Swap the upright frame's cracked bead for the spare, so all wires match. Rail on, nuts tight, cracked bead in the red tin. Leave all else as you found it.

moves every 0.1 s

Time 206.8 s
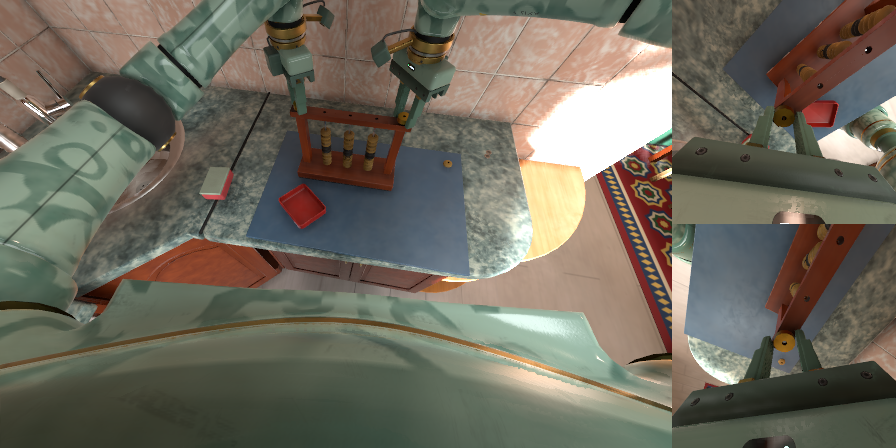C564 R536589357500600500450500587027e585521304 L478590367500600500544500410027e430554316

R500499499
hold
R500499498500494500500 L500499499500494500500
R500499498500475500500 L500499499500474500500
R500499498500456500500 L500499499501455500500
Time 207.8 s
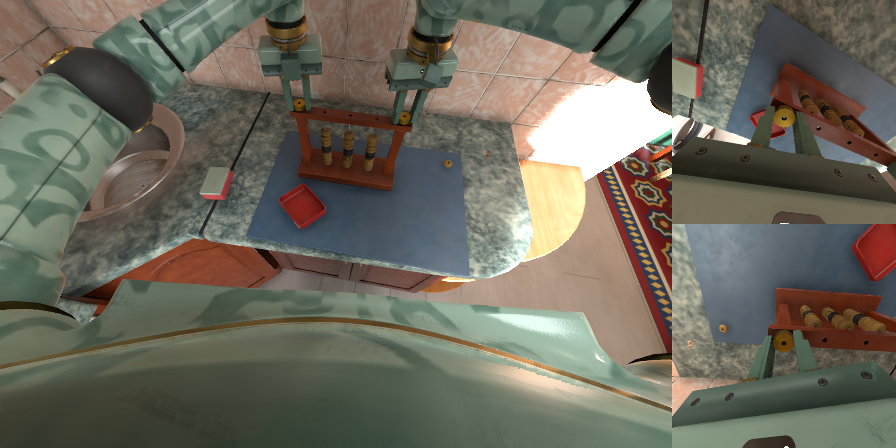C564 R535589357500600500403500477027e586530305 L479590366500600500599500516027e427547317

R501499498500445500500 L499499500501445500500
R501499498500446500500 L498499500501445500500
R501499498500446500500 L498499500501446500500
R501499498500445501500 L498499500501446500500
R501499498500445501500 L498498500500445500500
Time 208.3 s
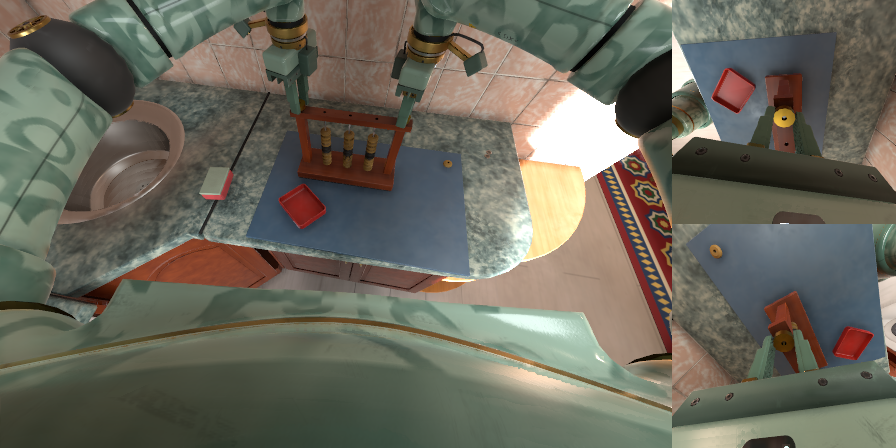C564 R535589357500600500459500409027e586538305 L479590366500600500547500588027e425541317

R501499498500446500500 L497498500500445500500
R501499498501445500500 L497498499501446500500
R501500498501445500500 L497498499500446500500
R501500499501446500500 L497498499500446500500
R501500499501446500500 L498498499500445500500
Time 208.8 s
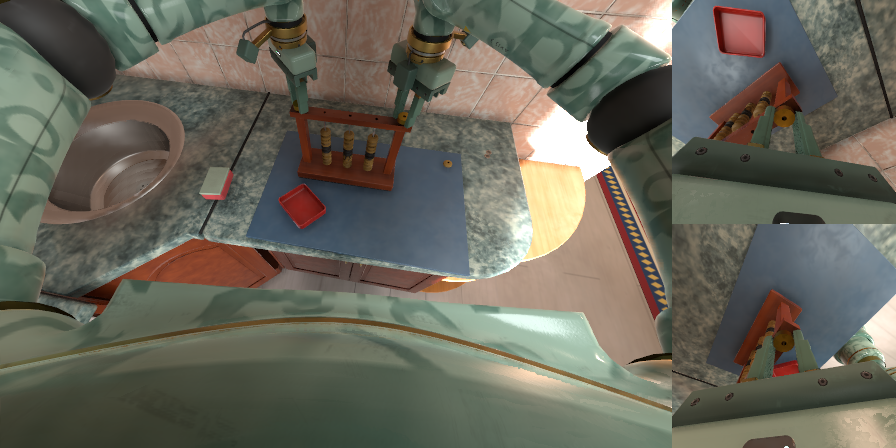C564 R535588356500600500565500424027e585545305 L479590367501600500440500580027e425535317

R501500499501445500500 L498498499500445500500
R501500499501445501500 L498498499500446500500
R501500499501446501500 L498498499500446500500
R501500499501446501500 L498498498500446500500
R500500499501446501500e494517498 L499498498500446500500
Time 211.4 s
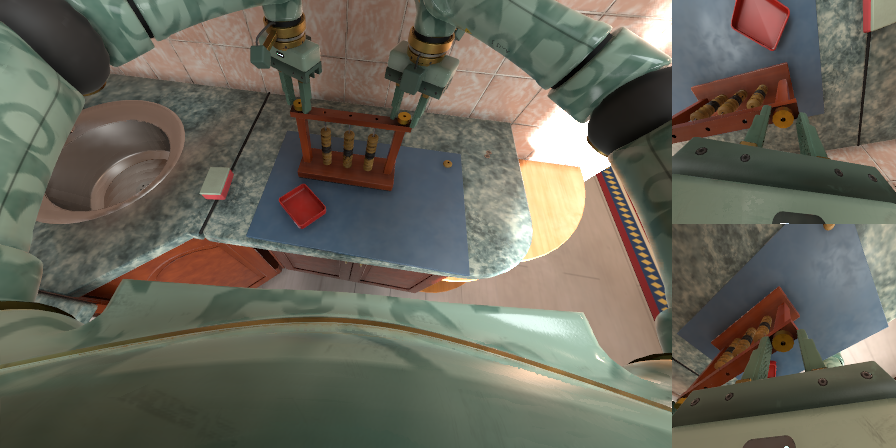C564 R536589357500600500577500436037e586545305 L478590367501600500427500568037e424533317

R500499499499552500500 L500500499500552501500
R500499500500552499500 L500500499500552501500
R500499499500551499500 L500500499500551501500
R500499499499551500500 L500499499500551500500
R500500500499551500500 L500499500500551500500
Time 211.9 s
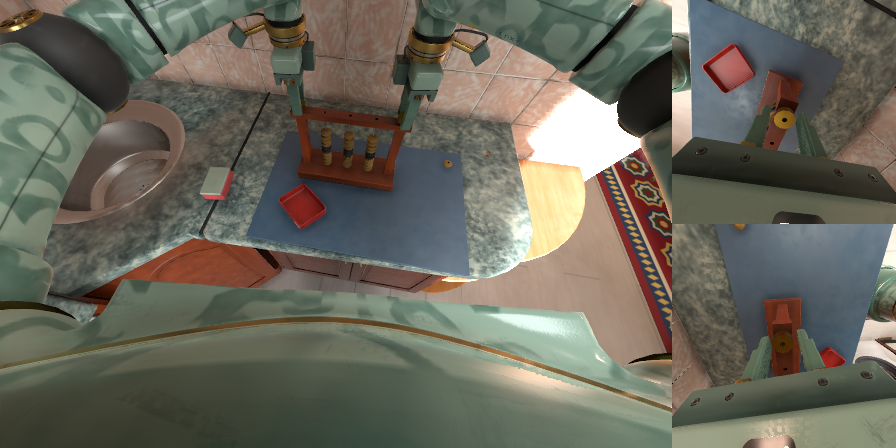C564 R536589357500600500490500401037e587538305 L478589367501600500516500599037e425540317

R500499500500551500500e502491499 L500500500500551501500
R500499499500551500500 L500500499500552501500e502507500
R501500499499551500500 L500500499500552500500
R500499500499552500500 L500499499500551500500
R499499499499551500500 L500500499500551501500
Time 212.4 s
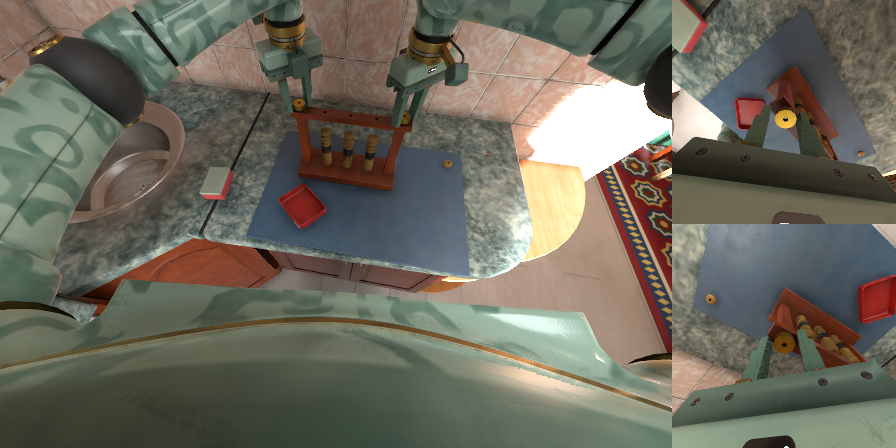C564 R536589357499600500412499453037e587531305 L478589367500600500591500541037e426544317

R500499499500551499500 L501500499500551501500
R500499499500551499500 L501500499500551500500
R500499499500551500500 L500499500500551500500
R500499500500551500500 L499500499500552500500
R500499500499552500500 L500500499500552500500
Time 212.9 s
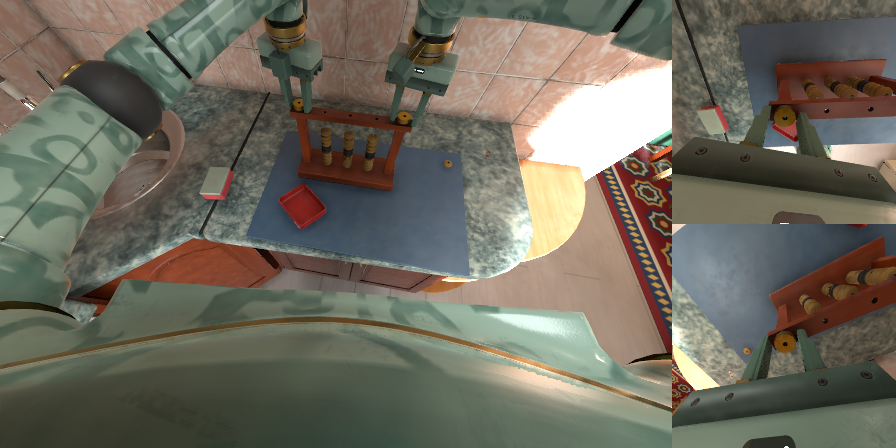C564 R536589357500600500408500538037e586524305 L478589367500600500590500455037e428550317

R500499500499547500500 L500500499500546500500
R500499499500527500500 L500500500500527500500
L500499500
R500500499500501500500
R500500500500500500463 L500499499500500500463
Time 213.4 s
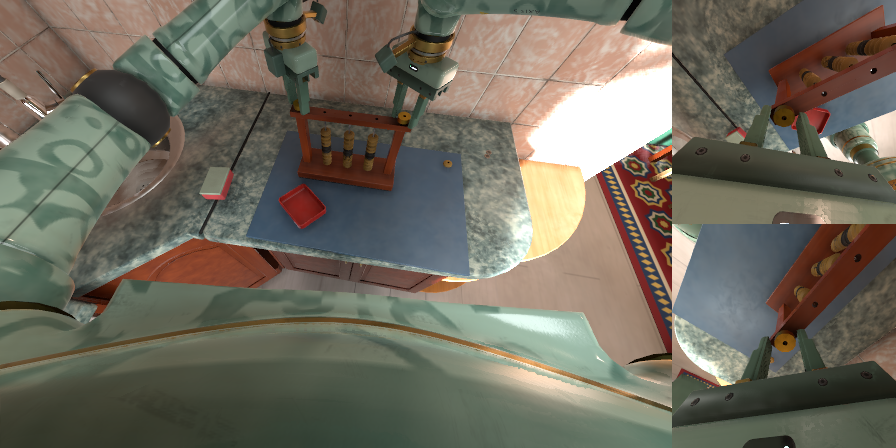C564 R536589357500600500433500575037e584521304 L478589367500600500562500422036e429552316

hold
hold
hold
R500499498500494500500 L500500499500494500500
R500499498500474500500 L500499499500474500500
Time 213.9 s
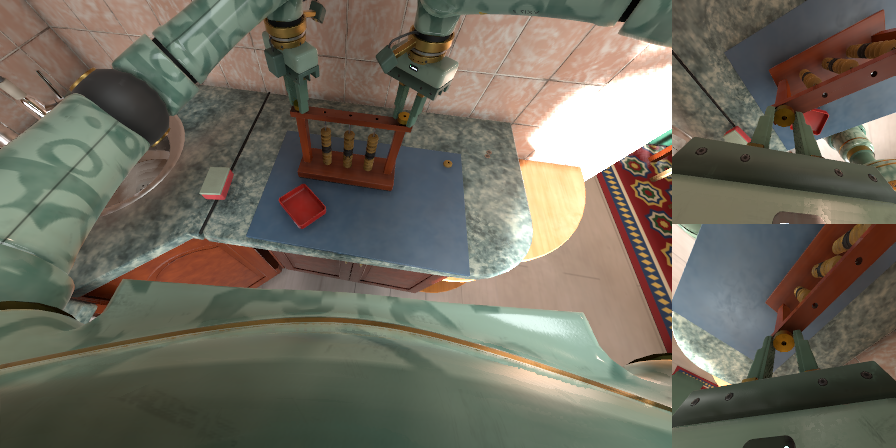C564 R536589357500600500427500568027e584521304 L478589366501600500568499427027e429552316

R500499498501455501500 L500499499500455500500
R500499498501446501500 L500499499500447500500
R500499498500444501500 L499499499501445500500
R500499498500444500500 L499499500501444500500
R500499498500444500500 L499499500500444500500
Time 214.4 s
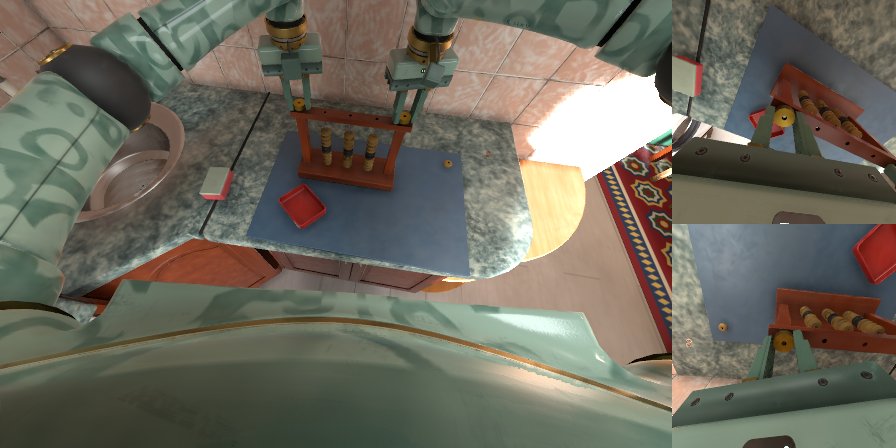C564 R536588357500600500403500475027e586529305 L479589366500600500598500519027e426546317

R500499498500444501500 L498499500500444500500
R500499498500445501500 L498499500500445500500
R501499498500445501500 L498499500500445500500
R501500498500444500500 L498499499501444500500
R501500498501444500500 L497499499501444500500
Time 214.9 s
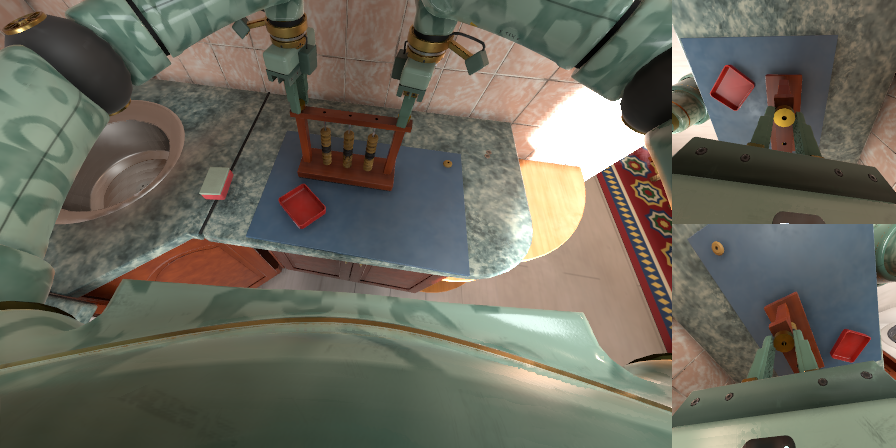C564 R535588357500600500474500404027e586536305 L479589366501600500532500595027e425540317

R501500498501444500500 L497499499500445500500
R501500499500445500500 L497499499500445500500
R501500499500445500500 L497499499500445500500
R501500499501445500500 L497499499499445500500
R501500499501444500500 L497499499499445500500
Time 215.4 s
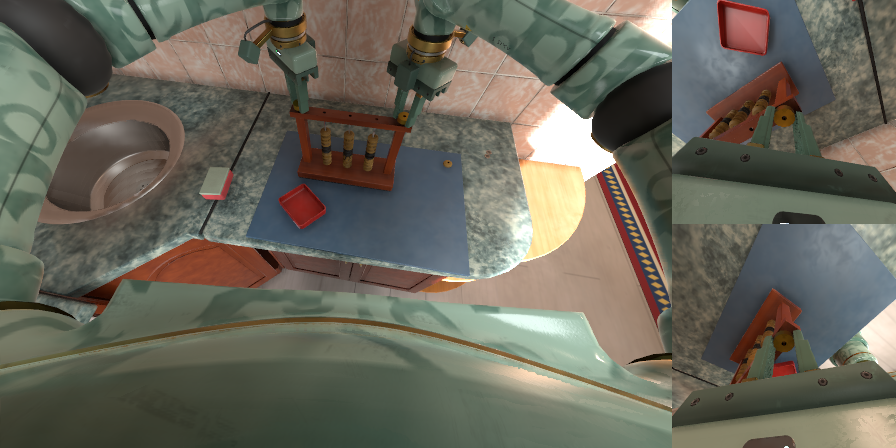C564 R535588356500600500570500428027e585544305 L479589367501600500435500576027e424534317

R501500499501444501500 L498499499499445501500
R501500499501444501500 L498499498500444500500
R500500499501445501500 L498499498500444500500
R500500499501445501500 L498499498500445500500
R500500499501445501500 L499499498499445500500
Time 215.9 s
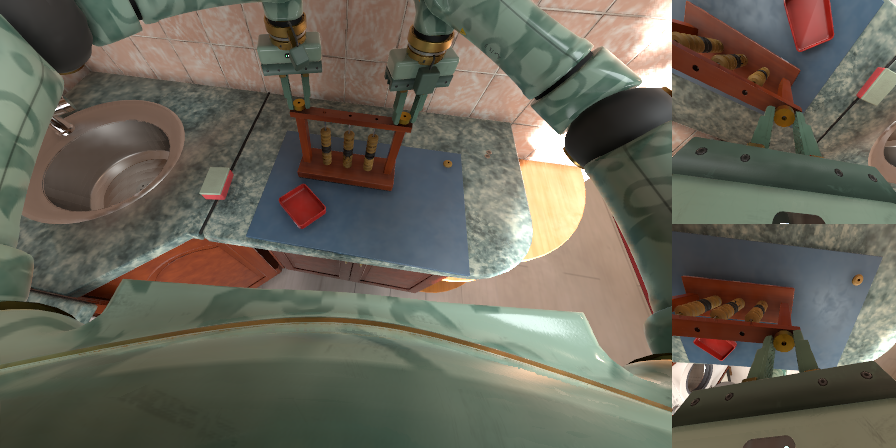C564 R535588356500600500597500525027e583550305 L478589367500600501402500481027e425527317

R500500499501450501500 L499499498499450500500
R500500499500470501500 L499499498500471500500
R500500498 L500499498500490500500
hold
hold
hold
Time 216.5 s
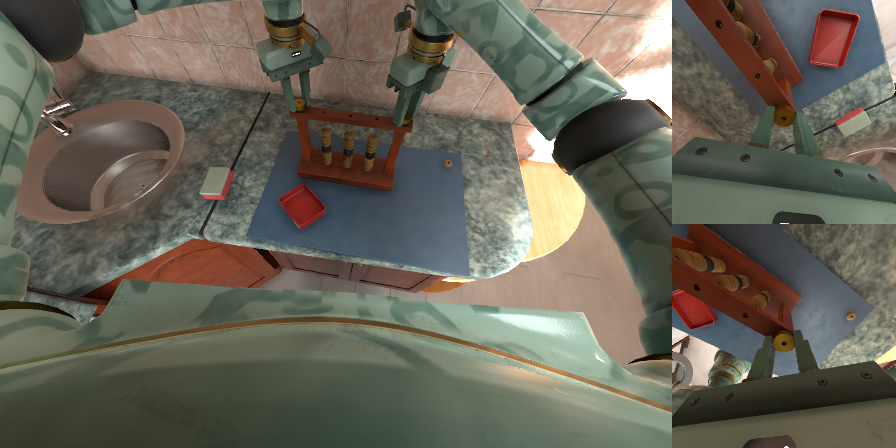C564 R535588356500600500581500558027e582554304 L478589367500600500416500446027e426524316

R500500498500500500510 L500499498500501500510
hold
hold
hold
hold
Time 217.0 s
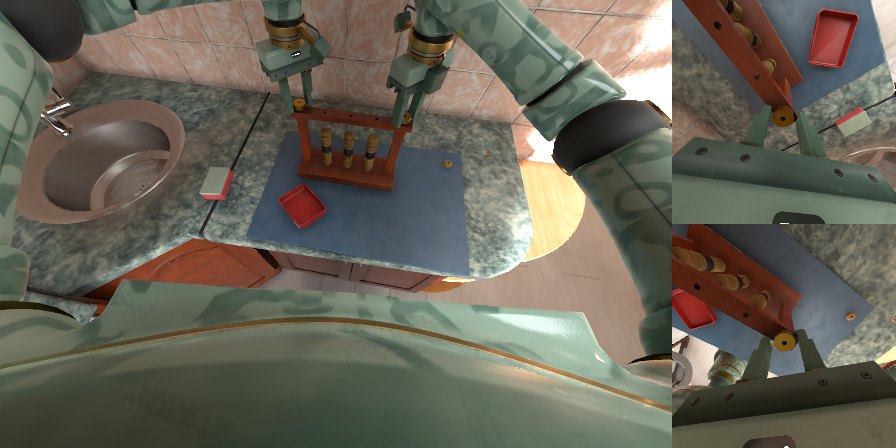C564 R536588356500600500581500559037e582554304 L478589367500600500415500447037e426524317

L500499499
R500500500500505500500 L500499500500505500500
R500500500500524500500 L500499500500524500500
R500499499499543500500 L500500499500542500500
R500498499499550500500 L500500499500550501500
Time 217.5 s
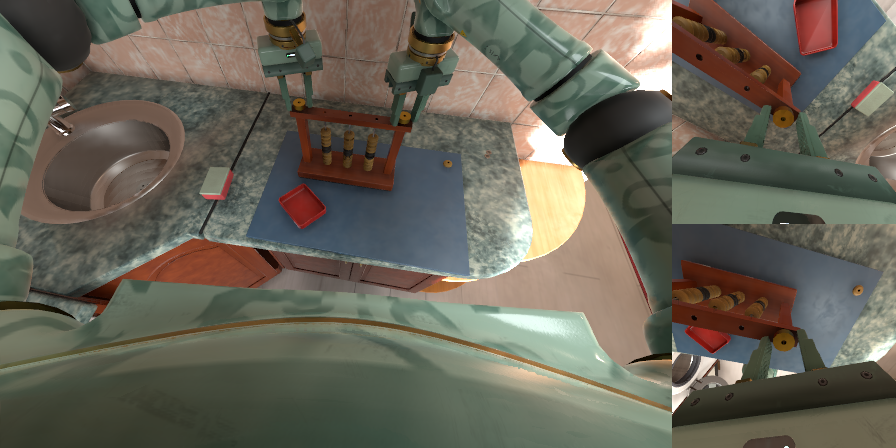C564 R536588356500600500598500518037e584551305 L478589367500600500401500488037e425527317

R500499500500551500500e504489501 L499500499500551501500
R500499500500551500500 L499500499500551500500
R500499499499551500500 L500500499500551500500
R500499499499552499500 L500499500500551501500
R500499500500552499500 L500500500500552501500
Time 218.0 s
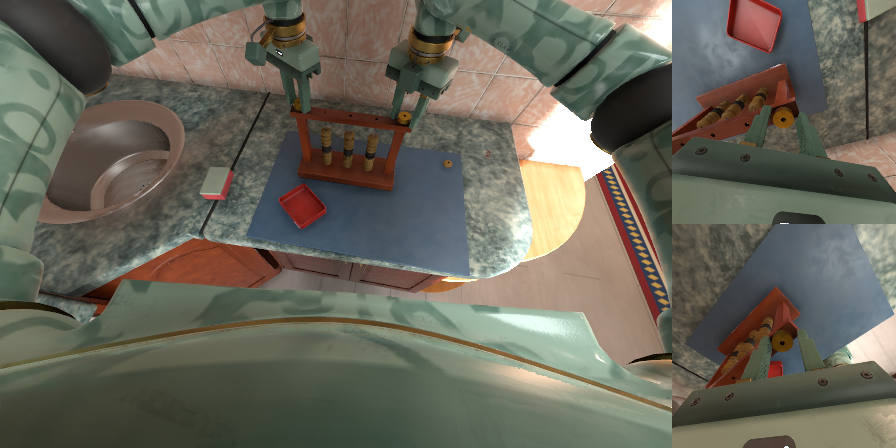C564 R536588356500600500569500428037e586544305 L478589367500600500435500576037e425533317

R500499500500551500500 L500500499500552501500
R500499499500551500500 L500500499500551500500
R500499499499551500500 L500500499500551500500
R500499500499552500500 L500500499500552501500
R500500500500552500500 L500499500500552501500
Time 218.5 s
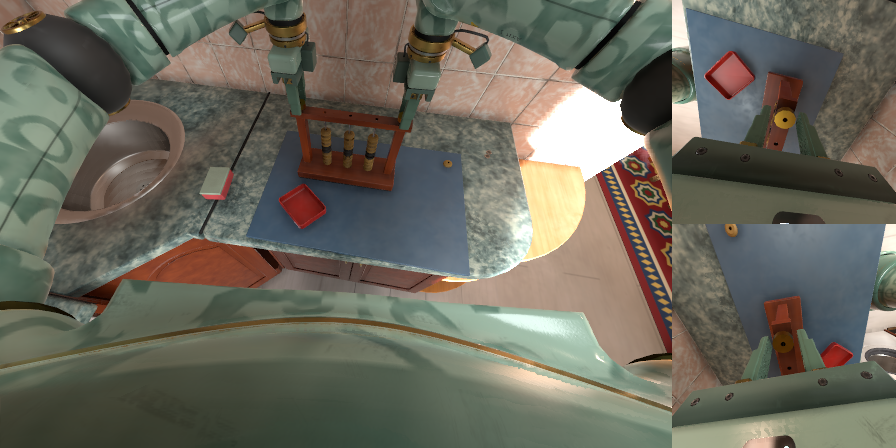C564 R536588357500600500479500402037e587537305 L478589367500600500528500596037e425540317

R500500499500551500500 L500500500500551500500
R500499499499551500500 L500500499500551500500
R500499499499551500500 L500499499501551500500
R500499499499551500500 L500500499500551500500
R500499500500551500500 L500500499500551501500
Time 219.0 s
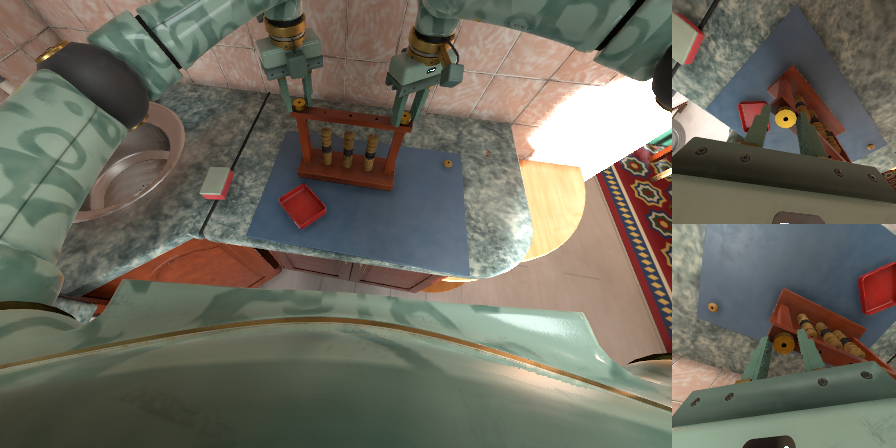C564 R536588356499600500407500463037e587530305 L478589367500600500595500531037e426546317

R500499500500551500500 L500500499500552501500
R500499499499551500500 L500499500500552500500
R499499499499551500500 L500500500500551500500
R499499500499552500500 L500500499500551500500
R500499500500551499500 L501499499500551500500
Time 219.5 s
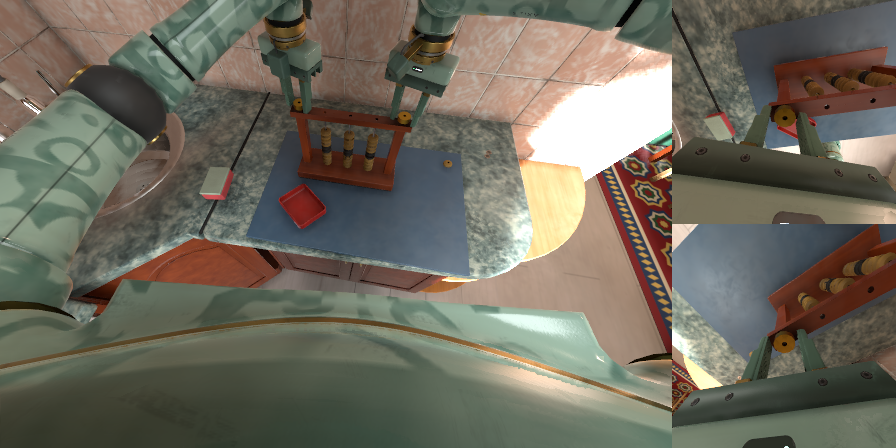C564 R536588357500600500418500557037e585523304 L478589367500600500578500438037e429551316

R500499499500546500500 L500499499500546500500
R500499499500527500500 L500500499500527500500
R500499499500509500500 L500500499500509500500
L500500500
R500500500500499500463 L500499500500500500463
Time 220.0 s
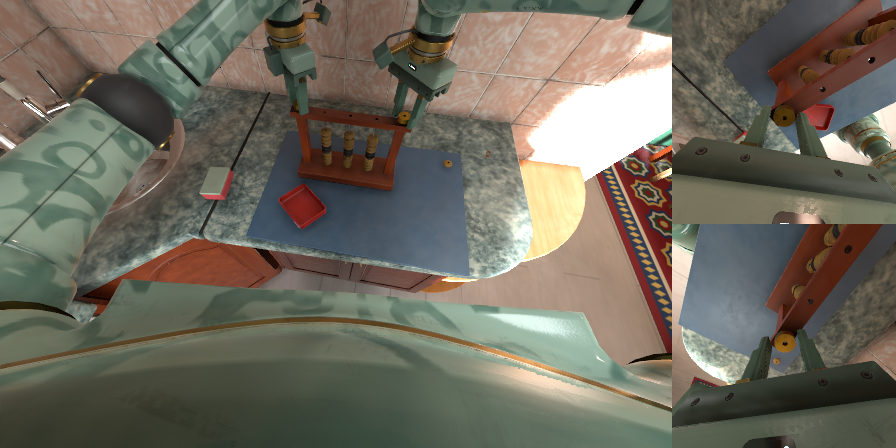C564 R536588356500600500442500581037e584519304 L478589367500600500553500415037e430554316

hold
R500500499500500500500
hold
hold
hold
